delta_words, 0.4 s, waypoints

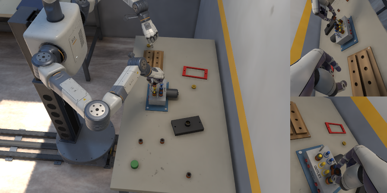R 50 1010 921, 0 100 0, 87 0 49, 7, tips 15 32 124, 15 64 125, 7 45 63, -10 43 56, -22 42 51. L 37 994 1228, 25 97 7, -27 0 96, 14, tips 15 -26 124, 15 -67 126, 6 -43 74, -10 -41 66, -21 -39 59. Base. Camera 1144, 0 77 63, 100 0 0

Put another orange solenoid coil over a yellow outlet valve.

R right 7 down 22 away 12 ccw 1 close 7t501512496i502488496m500500500r500501500l500500500 L right 0 tipaway 0 open 1t500500500i501500500m500500500r500500500l500500500 B500500500
